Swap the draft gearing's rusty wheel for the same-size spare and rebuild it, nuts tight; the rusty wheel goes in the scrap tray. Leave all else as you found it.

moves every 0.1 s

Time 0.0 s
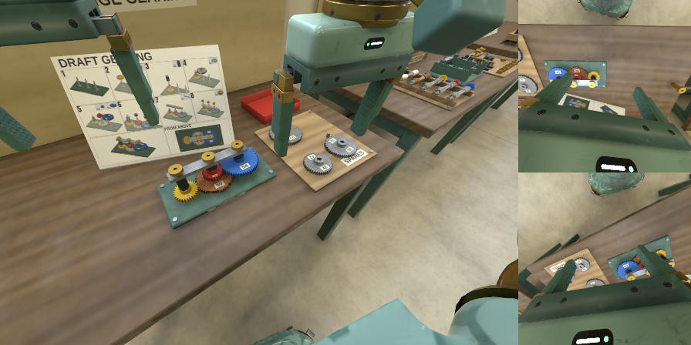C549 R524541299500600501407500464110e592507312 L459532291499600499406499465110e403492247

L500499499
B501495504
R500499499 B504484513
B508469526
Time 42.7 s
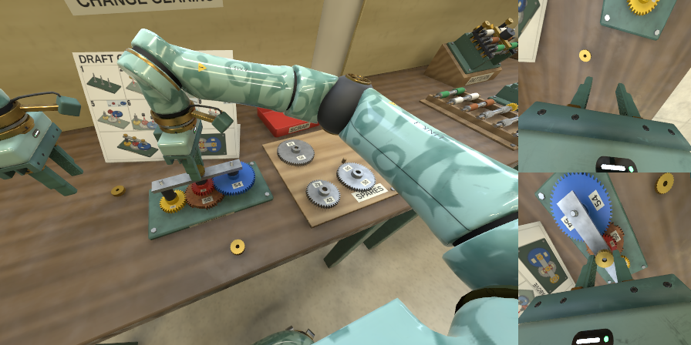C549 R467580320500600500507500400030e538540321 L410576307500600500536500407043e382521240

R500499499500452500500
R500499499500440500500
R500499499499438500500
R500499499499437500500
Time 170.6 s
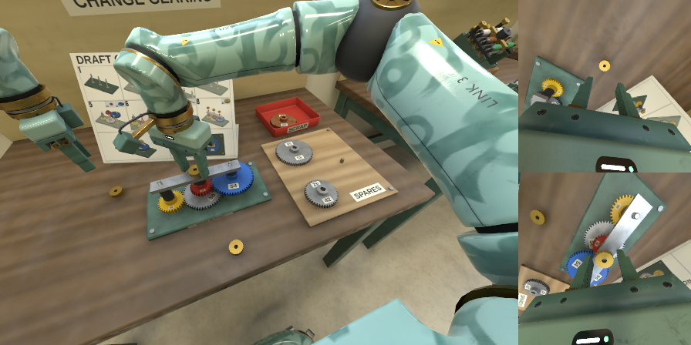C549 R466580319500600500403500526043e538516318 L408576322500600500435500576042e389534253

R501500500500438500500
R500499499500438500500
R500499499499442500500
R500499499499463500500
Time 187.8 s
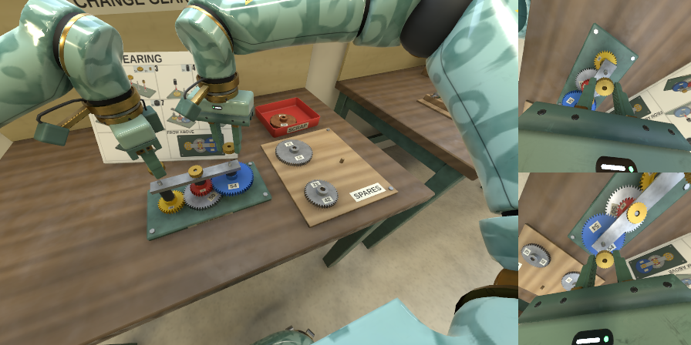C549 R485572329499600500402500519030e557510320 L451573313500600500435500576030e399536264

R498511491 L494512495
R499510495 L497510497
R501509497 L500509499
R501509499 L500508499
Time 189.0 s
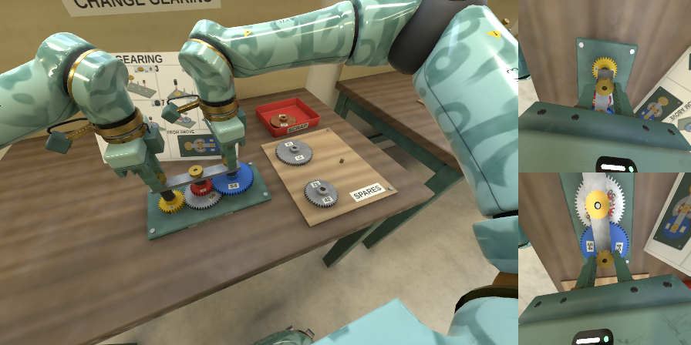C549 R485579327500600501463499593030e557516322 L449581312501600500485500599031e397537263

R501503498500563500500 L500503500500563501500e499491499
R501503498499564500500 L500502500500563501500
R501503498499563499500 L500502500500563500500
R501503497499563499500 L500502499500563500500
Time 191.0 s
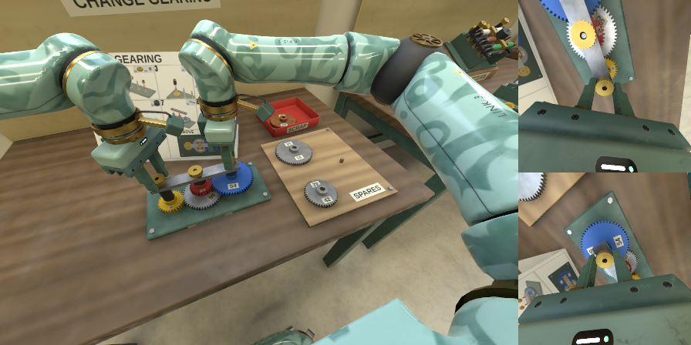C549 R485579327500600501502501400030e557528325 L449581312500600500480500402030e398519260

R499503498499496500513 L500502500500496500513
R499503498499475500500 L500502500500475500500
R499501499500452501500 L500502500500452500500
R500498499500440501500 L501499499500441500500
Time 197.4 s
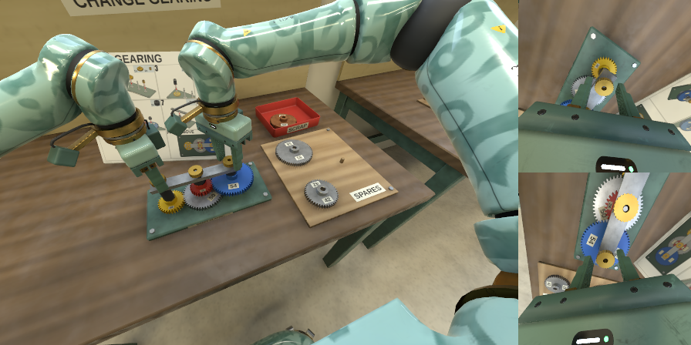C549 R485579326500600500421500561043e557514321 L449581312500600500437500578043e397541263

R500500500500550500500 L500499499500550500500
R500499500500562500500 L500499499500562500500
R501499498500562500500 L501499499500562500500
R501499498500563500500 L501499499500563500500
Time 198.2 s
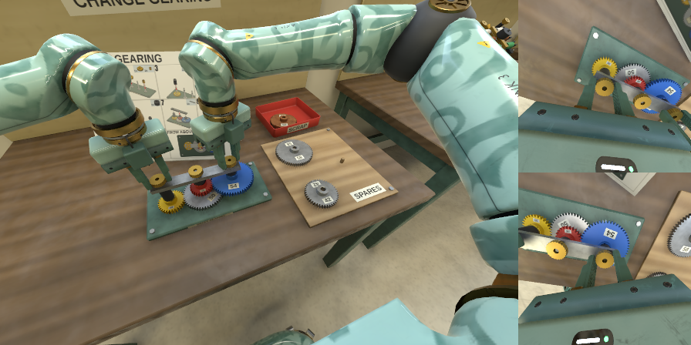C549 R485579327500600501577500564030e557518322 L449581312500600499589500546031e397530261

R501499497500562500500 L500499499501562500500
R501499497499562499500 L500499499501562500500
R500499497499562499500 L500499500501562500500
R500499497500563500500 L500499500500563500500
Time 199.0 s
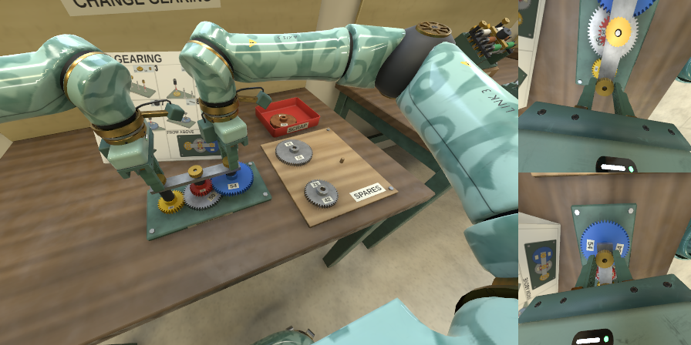C549 R485580327500600501545501411030e558525324 L449581312500600499524499403030e398521260

R499499497500554500513 L500499500501554500513
R499499497500512500500 L500499500501513500500
R499500498499467500500 L500499500500467500500e499507501
R500500500499443500500 L500499499500442500500
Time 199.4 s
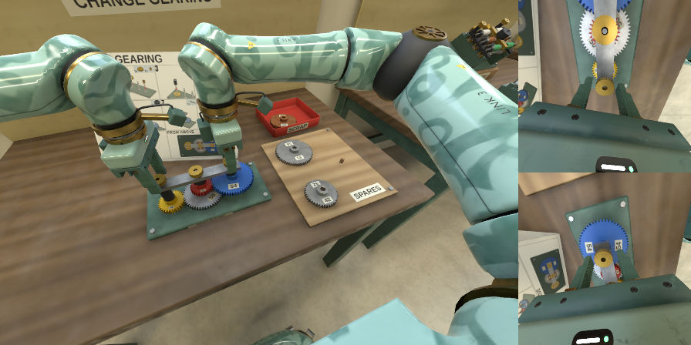C549 R485580327500600500546500411043e557526324 L449581312500600499525499403043e398521260

R500499500499438500500 L500499499500438500500
R501499499500437501500 L500500499500438500500
R500499499500437501500 L500500500500437500500
R501499499500438500500 L501500499500437500500
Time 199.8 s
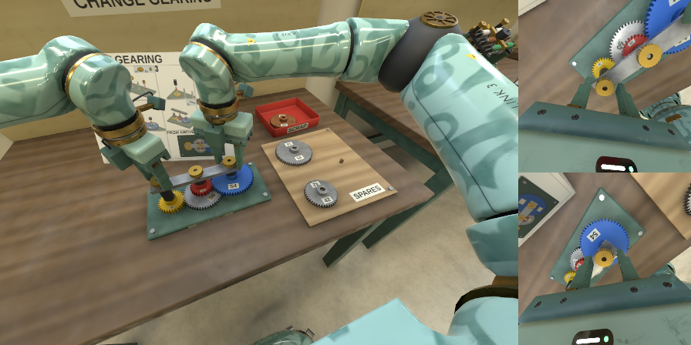C549 R485580326500600500598500481043e557523323 L449582312500600500592500460043e397525261

R500499500500437500500 L501499499500437500500
R500499499500438500500 L500499499500438500500
R500499500500438500500 L500499500500438500500
R500499499500438501500 L500500499500438500500
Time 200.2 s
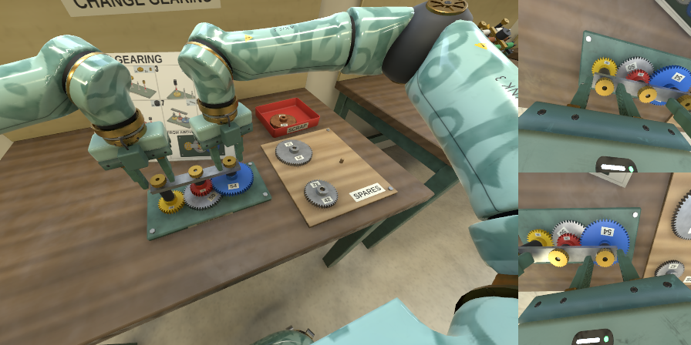C549 R485580327500600500576500565043e557519323 L449581312500600500588500547043e397529261

R500500499499438501500 L500500499500438500500
R500499500500438500500 L500500499500438500500e500516502
R500499500500437500500 L500499500500437500500
R500499499500437500500 L500500499500438500500
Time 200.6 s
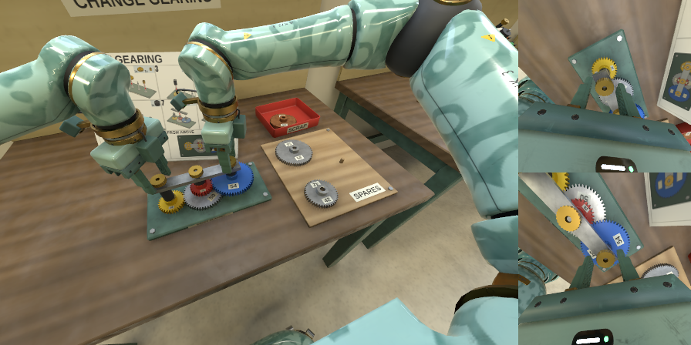C549 R485580327500600500496500600043e557516322 L449581312500600500518500598043e397535262

R501499499500438500500 L500500499500438500500
R501499499500438500500 L501500499500438500500
R500500500499442500500 L500499500500442500500
R500500500499462500500 L500499500500462500500
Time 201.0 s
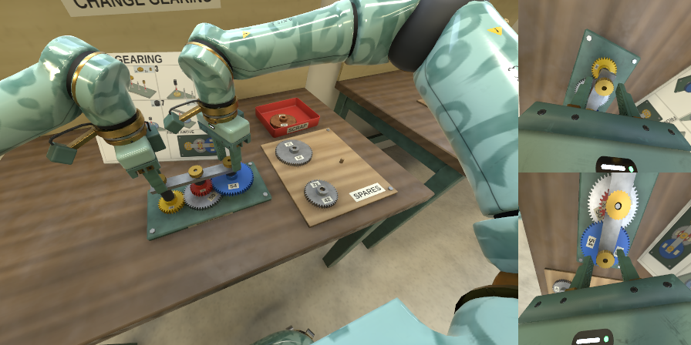C549 R485580327500600500423500563043e556514321 L449581312500600500439500579043e397540263

hold
L501500499500498500500
hold
hold
R500499499500525500482 L500499499500525500482
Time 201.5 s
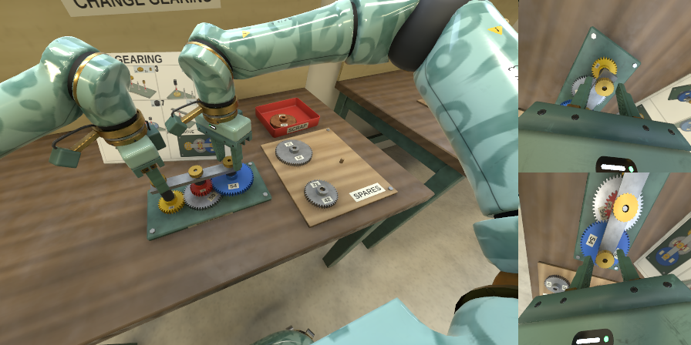C549 R485580327500600500420500559043e556514321 L449582312500600500435500576043e397541263

R500499499500550500500 L500499499500550500500
R501499499501561500500 L500499500500561500500
R501500499501563500500 L500499500500563500500
R501500498500563500500 L500499500500563500500
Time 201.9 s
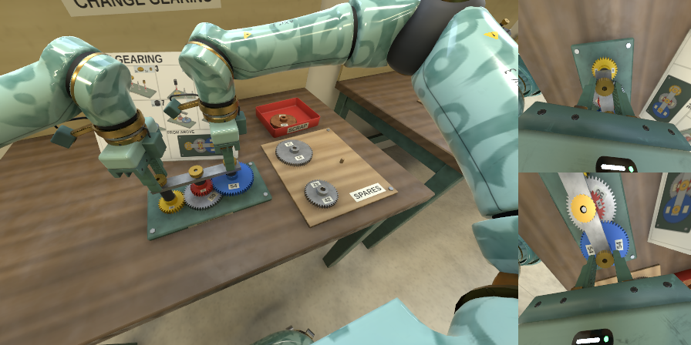C549 R485580327500600500485499599031e557516322 L449582312500600500508500600031e397535262

R501500498500562500500 L500499500500562500500
R501500498500562499500 L500499500501562500500
R501500497499563499500 L500499499501562500500
R501500497500563499500 L500499499501563500500
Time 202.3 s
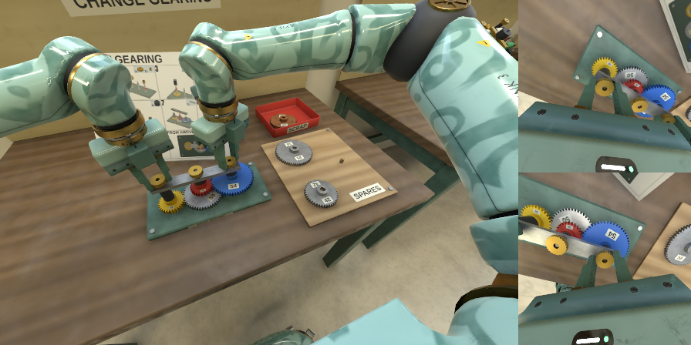C549 R485580327500600500568500573030e557518322 L449582312500600499583500556030e397530261

R501500497500563499500 L500498500501563500500
R501500496499563500500 L500498500501563500500
R501500496499563500500 L501498500501562500500
R500500496499562499500 L501498500501562500500e501492499
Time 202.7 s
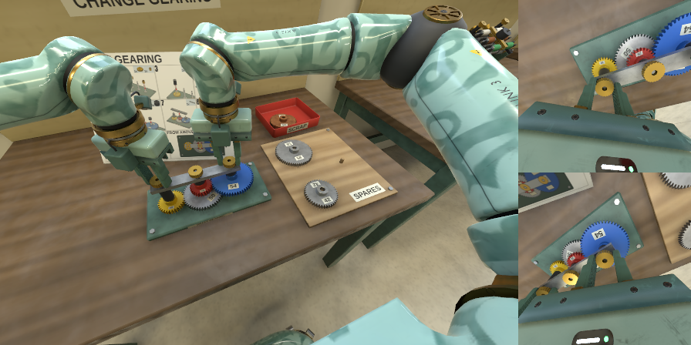C549 R485580327500600501600501492030e558521323 L449582312500600499595500470030e397525261

R500500496499562500500 L500498500501563500500
R500500496500563500500 L500498500501563500500
R499500496500563500500 L500498500501563500500
R499500497499563500500 L500498500501563500500
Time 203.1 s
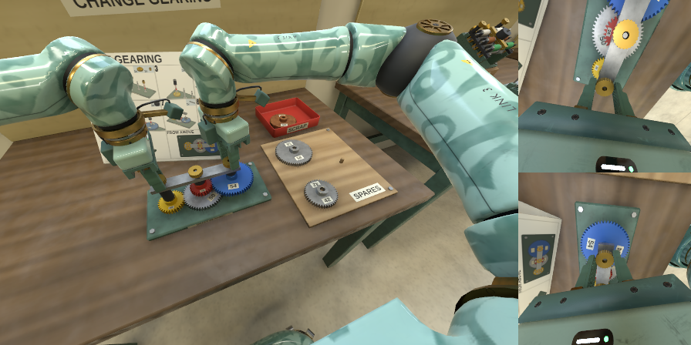C549 R485580327500600501555501417030e558525324 L449582312500600499535499406030e398521260

R499500497499554500512 L500498500501554500513
R499500497499512500500 L500498500501512500500
R499500498499467500500 L500498500500467500500
R500500499499443501500 L500500499500443499500
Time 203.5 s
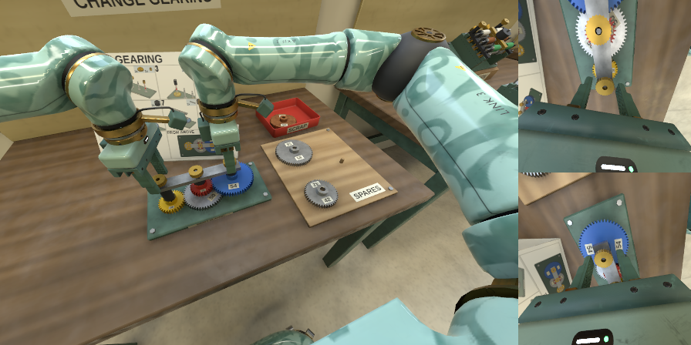C549 R485580327500600500537500407043e557526324 L449581312500600500515500401043e398520261

R500499499500438501500 L501500499500438500500
R500499499500437500500 L500499499500437500500
R500499499500438500500 L500500499500438500500
R500499500500438500500 L500500499500438500500e497514501
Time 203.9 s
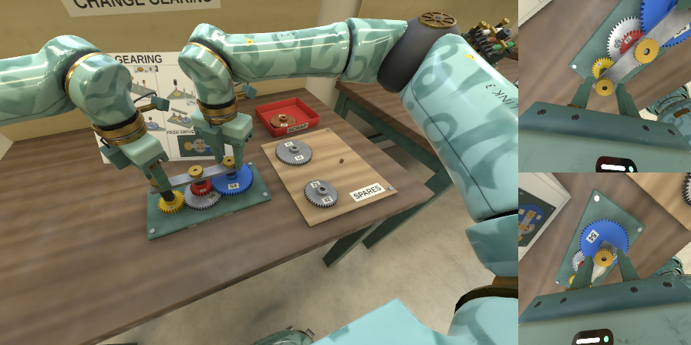C549 R485580326500600500596500470043e557522323 L449582312500600500586500450043e397524261

R500499500500438501500 L500500500500438500500
R500499499499438501500 L500499500500438500500
R501499499500437500500 L500499500500437500500
R500499500500437500500 L501500499500438500500
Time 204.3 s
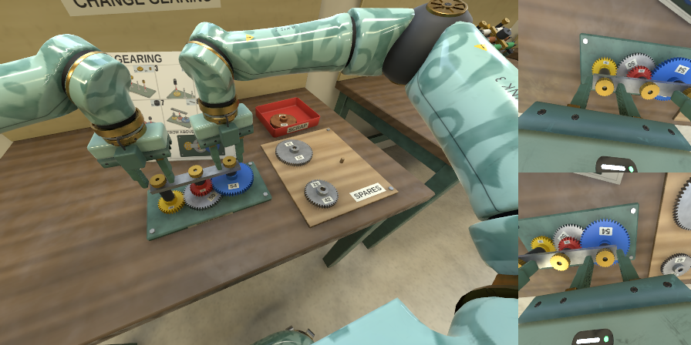C549 R485580326500600500582500557043e557519323 L449581312500600500593500537043e397529261

R500500499500438500500 L500500499500438500500
R500499500500438501500 L500500499500437500500
R501499499500438501500 L500499499500438500500
R500499499500438500500 L501499499500438500500
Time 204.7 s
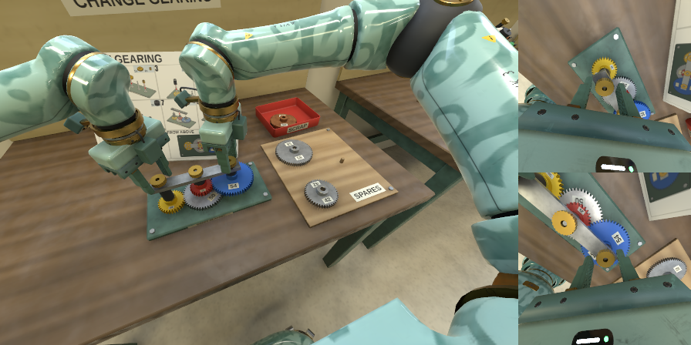C549 R485580326500600500507500600043e557516322 L449581312500600500529500596043e396534262

R500499499500438500500 L501500499500438500500
R500499500499438500500 L500500499500438500500
R501499500499442500500 L500500499499442500500
R500500500500462500500 L500500500499462500500
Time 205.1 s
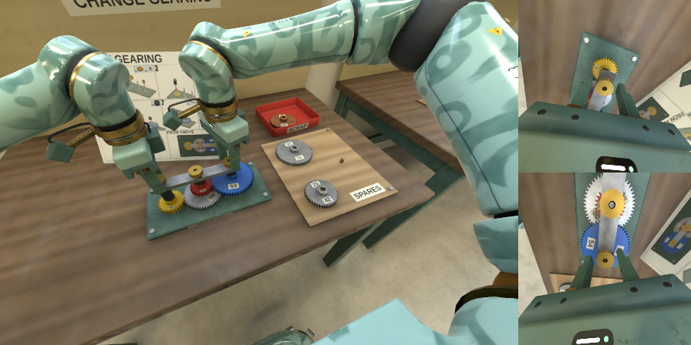C549 R485580326500600500428500569043e556514321 L449581312500600500445500584043e397539262

hold
R500499499500498500500 L500499499
hold
hold
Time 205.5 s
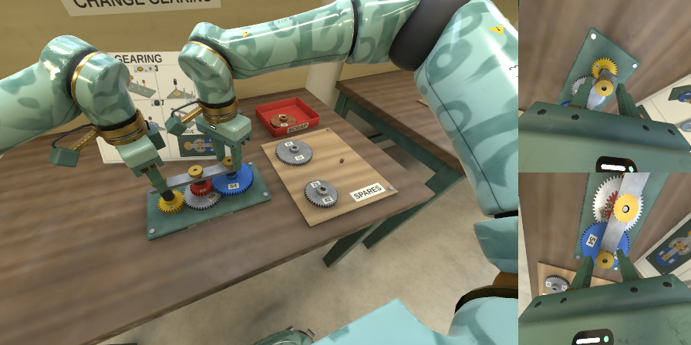C549 R485580326500600500419500559042e556514321 L449581312500600499435500576043e397540263

R501500500500525500483 L501500500501525500482
R501500500500550500500 L501500500501550500500
R501500499500562500500 L500499500500562500500
R501500499500563499500 L500499500500562500500
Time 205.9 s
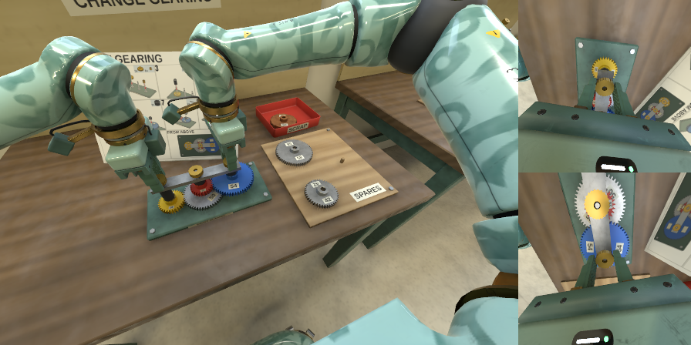C549 R485580327500600500463500593031e557515322 L449582312500600500486500599031e397536262

R501500498500563499500 L500499500500562500500
R501500498500563499500 L500499500501563500500
R501500498500562500500 L500498500501562500500e500490499
R501500497500563500500 L500498500501562501500
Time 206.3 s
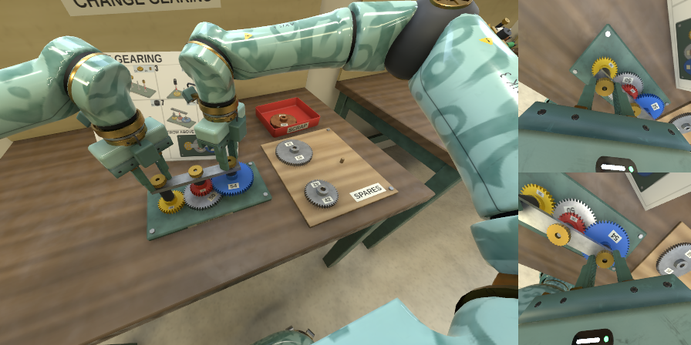C549 R485580327499600500550500587031e557518322 L449582312500600499569500573030e397531261

R501500497500563499500 L500498500501563500500
R501500497500562499500 L500498500501562500500
R500500498500563500500 L500498500501562500500
R500500498500563500500 L500498500501563500500
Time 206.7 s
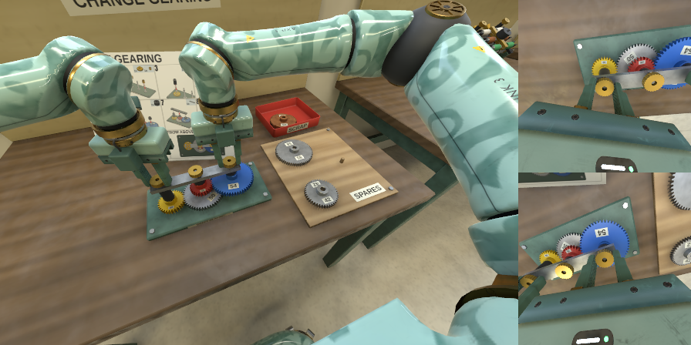C549 R485580327500600501599500514031e557520323 L449582312500600499600500492030e397526261

R500500498500563500500 L501498500501563500500
R500500498500563500500 L501498500501563500500
R500500498500562500500 L500498500501562500500
R500500498500562500500 L500498500501562500500
